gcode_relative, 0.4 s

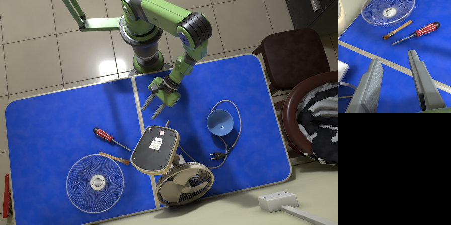R 334 13 181, 59 -59 -55, -70 -72 2, 38. Camera 525 87 1193, -19 1 -98, 4 100 0

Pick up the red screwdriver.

G91 G1 X6.8 Y-34.7 Z-39.8 A3.1 B18.9 C9.5 S38.0
